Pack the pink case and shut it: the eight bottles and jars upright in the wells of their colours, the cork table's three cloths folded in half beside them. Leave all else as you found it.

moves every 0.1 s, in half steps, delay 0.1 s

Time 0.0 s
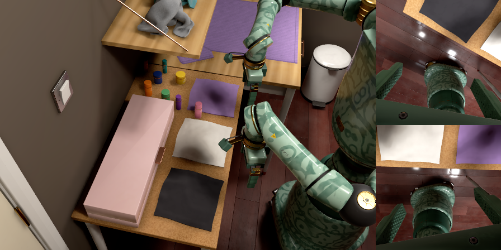C550 R554726480500600500496500600110e583667546 L545721397500600501495499600110e593676343

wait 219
R507500518500500504500 L510504504500500506500
R515504538500500510500 L520508505498500514497
R522506555498500516500 L530510509499500522500
R526506565499500518500 L534512511499500526500
R528506573499500520500 L538514513499500528500
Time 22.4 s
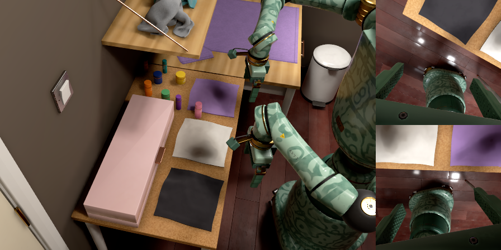C550 R557727487493600500496500600110e588667554 L548723398491600500495499600107e596678340

R526508577501500520500 L540514513497500528497
R528508579501500520500 L540514513497502530500
R530508577499500520500 L540514513499502530500
R530506575499500520500 L540514513499500528500
R528506571501500520500 L538512513499500528497
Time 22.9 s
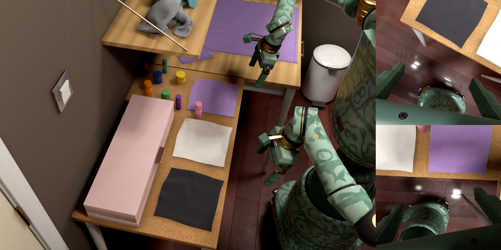C550 R565729510472596498495500600110e614666576 L560727401462592499495500600104e605685334

R522506563501500518500 L534512513499500526500
R520504555498500514500 L530510509499500522500
R517502544500500512500 L524508507498500516500
R513502532500500508500 L518504505498500512500
R507502518500500504500 L510502504
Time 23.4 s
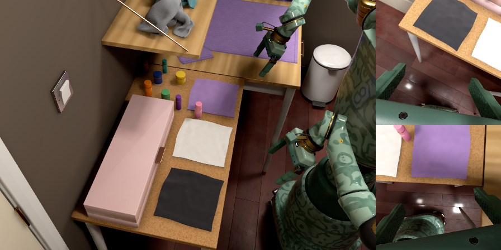C550 R571730523460591498495500600110e631663583 L567729404445584497495500600101e608690334

hold
hold
hold
hold
hold
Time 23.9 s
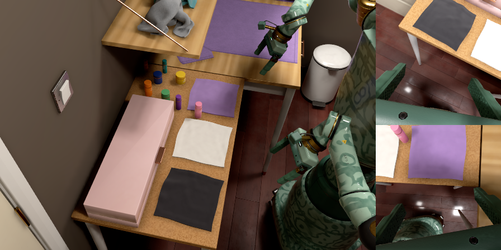C550 R571730526458591498495500600110e634662584 L569730404443582497495500600101e609692334

hold
hold
hold
hold
hold
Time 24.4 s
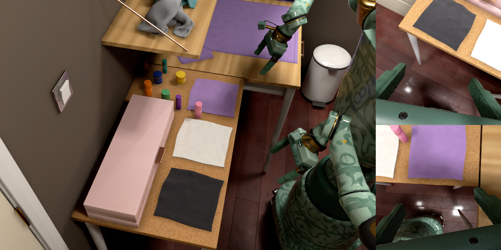C550 R571730526458591498495500600110e634662584 L569730404443582497495500600101e609692334

hold
hold
hold
hold
hold
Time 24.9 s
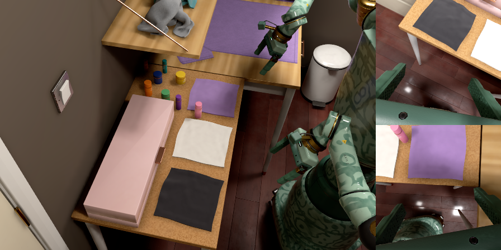C550 R571730526458591498495500600110e634662584 L569730404443582497495500600101e609692334

hold
hold
hold
hold
hold
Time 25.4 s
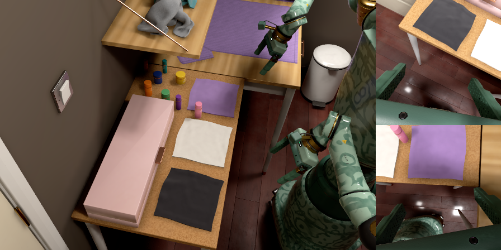C550 R571730526458591498495500600110e634662584 L569730404443582497495500600101e609692334

hold
hold
hold
hold
hold
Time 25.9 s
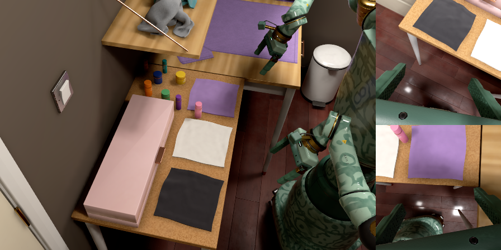C550 R571730526458591498495500600110e634662584 L569730404443582497495500600101e609692334

hold
hold
hold
hold
hold
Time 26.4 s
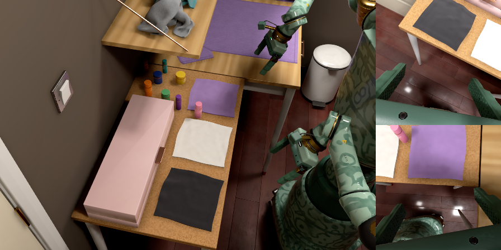C550 R571730526458591498495500600110e634662584 L569730404443582497495500600101e609692334

hold
hold
hold
hold
hold
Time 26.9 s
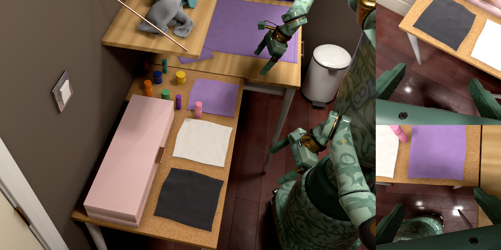C550 R571730526458591498495500600110e634662584 L569730404443582497495500600101e609692334

hold
hold
hold
hold
hold
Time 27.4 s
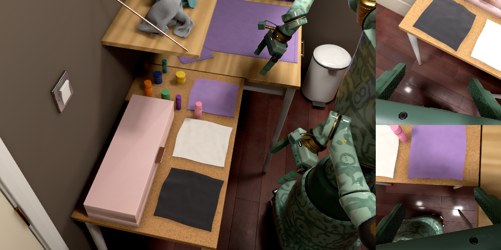C550 R571730526458591498495500600110e634662584 L569730404443582497495500600101e609692334

hold
hold
hold
hold
hold
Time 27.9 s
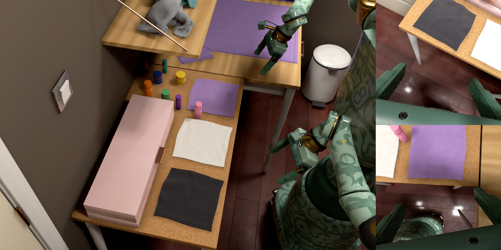C550 R571730526458591498495500600110e634662584 L569730404443582497495500600101e609692334

hold
hold
hold
hold
hold
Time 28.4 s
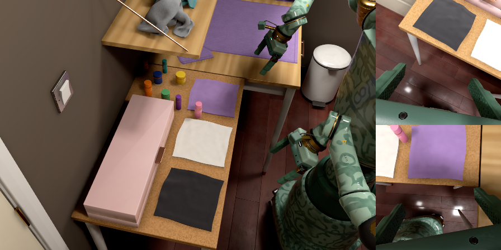C550 R571730526458591498495500600110e634662584 L569730404443582497495500600101e609692334

hold
hold
hold
hold
hold
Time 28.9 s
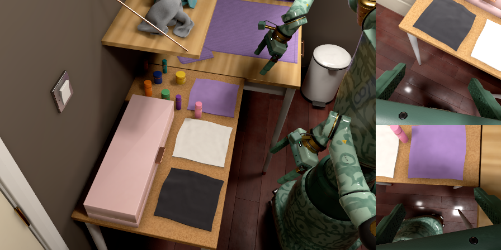C550 R571730526458591498495500600110e634662584 L569730404443582497495500600101e609692334

hold
hold
hold
hold
hold
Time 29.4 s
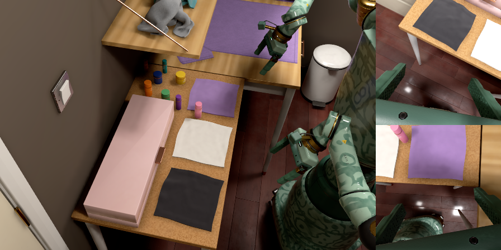C550 R571730526458591498495500600110e634662584 L569730404443582497495500600101e609692334

hold
hold
hold
hold
hold
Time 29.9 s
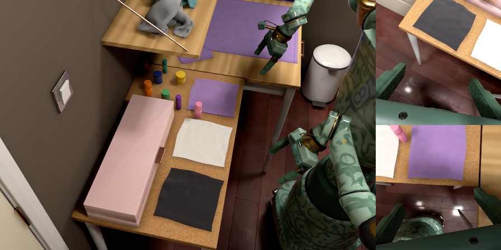C550 R571730526458591498495500600110e634662584 L569730404443582497495500600101e609692334

hold
hold
hold
hold
hold
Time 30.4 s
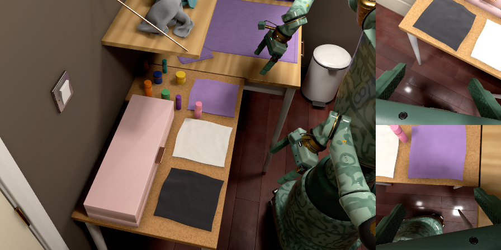C550 R571730526458591498495500600110e634662584 L569730404443582497495500600101e609692334

hold
hold
hold
hold
hold
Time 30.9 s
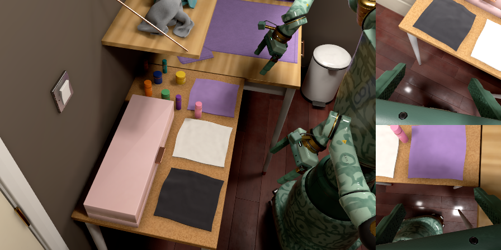C550 R571730526458591498495500600110e634662584 L569730404443582497495500600101e609692334

hold
hold
hold
hold
hold
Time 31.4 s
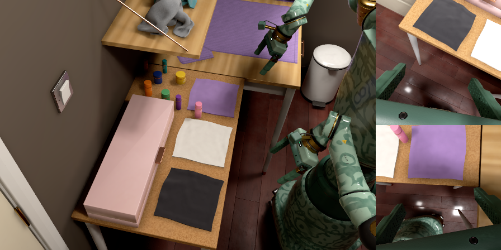C550 R571730526458591498495500600110e634662584 L569730404443582497495500600101e609692334

hold
hold
hold
hold
hold
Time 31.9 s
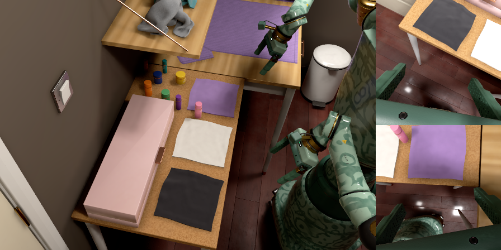C550 R571730526458591498495500600110e634662584 L569730404443582497495500600101e609692334

hold
hold
hold
hold
hold
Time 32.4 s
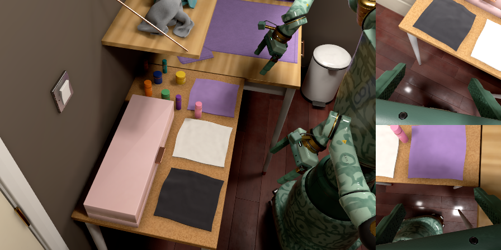C550 R571730526458591498495500600110e634662584 L569730404443582497495500600101e609692334

hold
hold
hold
hold
B503500498
B507500496
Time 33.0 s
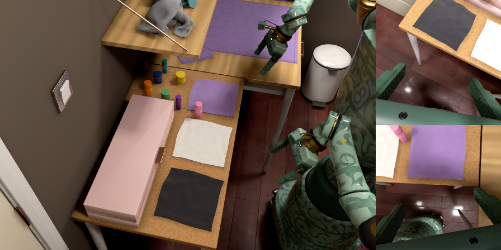C550 R571730526458591498495500600110e634662584 L569730404443582497495500600101e609692334

B510500493
B514500491
B518500489
B520500487
B523499485
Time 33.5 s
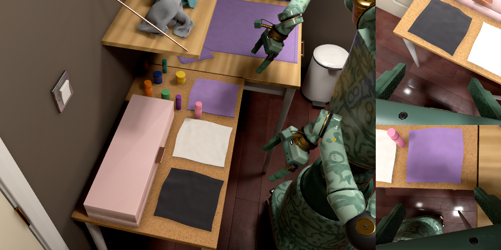C550 R567730528458591499498500600110e632662584 L561730407443582499498500600101e599692336

B526499483
B528500482
B530500481
B531499480
B532499479
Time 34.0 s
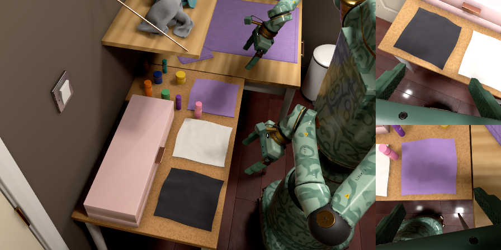C550 R557730534458591502505500600110e625662587 L543730414443582503505500600101e573692341

B533499478
B533500478
B532500479
B531499480
B530499481
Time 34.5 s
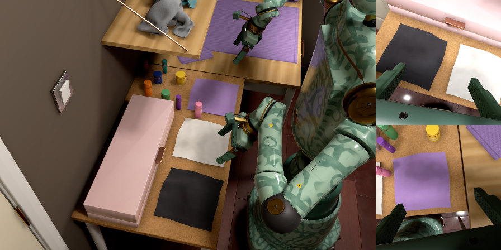C550 R548730542458591505512500599110e620662589 L525730423443582507512500599101e553692347

B529500482
B527500483
B524500484
B521499486
B518499488
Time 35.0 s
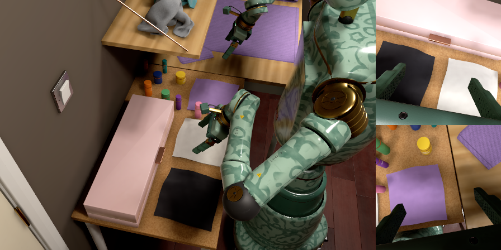C550 R539731550459591508519500598110e614662592 L507730433444582511519500598101e528692356

B515500490
B512500493
B508500495
hold
hold
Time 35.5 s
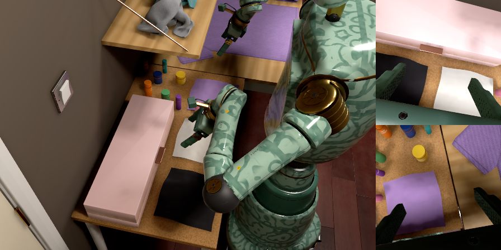C550 R536731554459591509522500598110e612662593 L500730437444582513522500598101e520692359

hold
hold
hold
hold
hold
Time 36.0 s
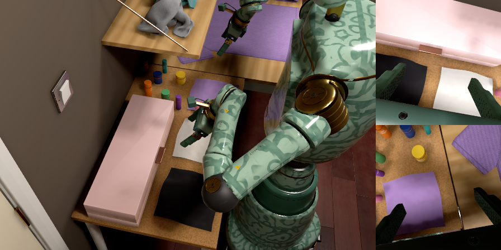C550 R536731554459591509522500598110e612662593 L501730437444582513522500598101e521692359

hold
hold
hold
hold
hold
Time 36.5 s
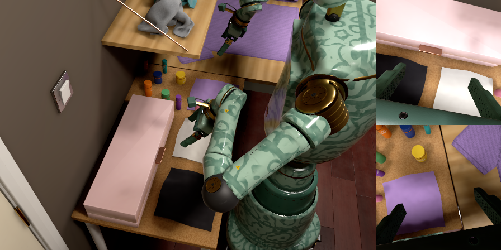C550 R536730554459591509522500598110e612662593 L501730437444582513522500598101e521692359

hold
hold
hold
hold
hold
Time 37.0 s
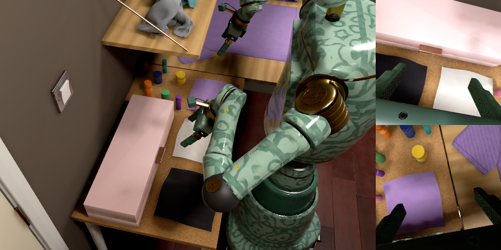C550 R536730554459591509522500598110e612662593 L501730437444582513522500598101e521692359

hold
hold
hold
hold
hold
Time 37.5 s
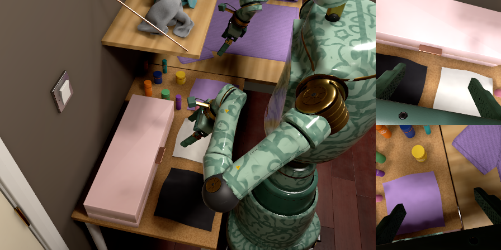C550 R536730554459591509522500598110e612662593 L501730437444582513522500598101e521692359

hold
hold
hold
hold
hold
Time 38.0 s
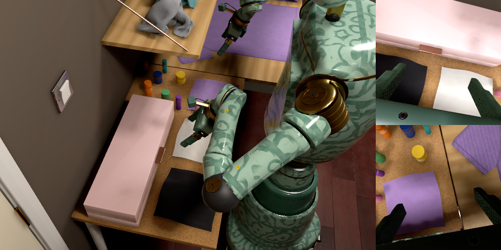C550 R536730554459591509522500598110e612662593 L501730437444582513522500598101e521692359

hold
hold
hold
hold
hold
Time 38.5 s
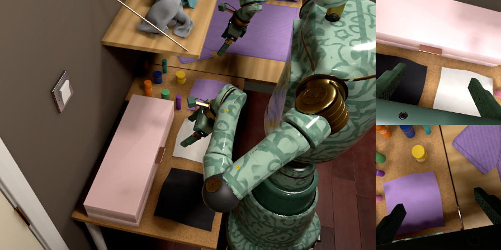C550 R536730554459591509522500598110e612662593 L501730437444582513522500598101e521692359

hold
hold
hold
hold
hold
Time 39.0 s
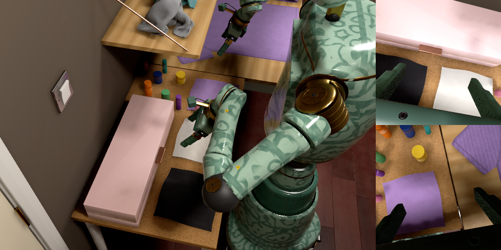C550 R536730554459591509522500598110e612662593 L501730437444582513522500598101e521692359

hold
hold
hold
hold
hold
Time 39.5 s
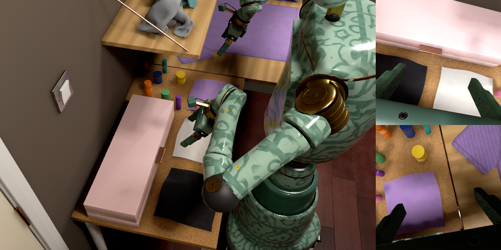C550 R536730554459591509522500598110e612662593 L501730437444582513522500598101e521692359

hold
hold
hold
hold
hold
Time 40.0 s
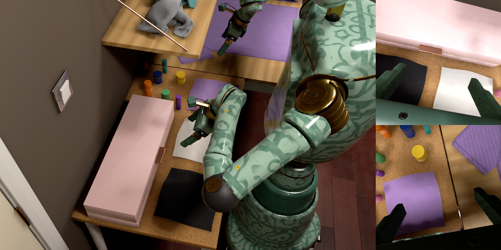C550 R536730554459591509522500598110e612662593 L501730437444582513522500598101e521692359

hold
hold
hold
hold
hold
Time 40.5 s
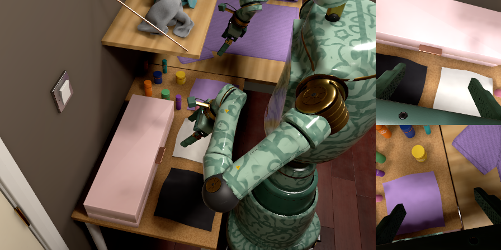C550 R536730554459591509522500598110e612662593 L501730437444582513522500598101e521692359

hold
hold
hold
hold
hold
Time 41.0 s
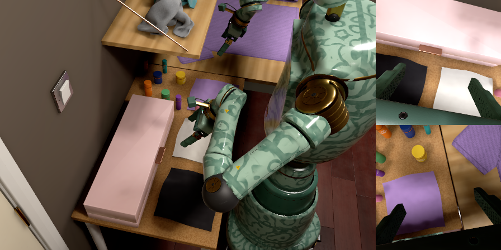C550 R536730554459591509522500598110e612662593 L501730437444582513522500598101e521692359

hold
hold
hold
hold
hold
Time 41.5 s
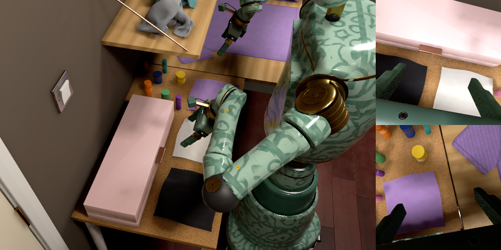C550 R536730554459591509522500598110e612662593 L501730437444582513522500598101e521692359

hold
hold
hold
hold
hold
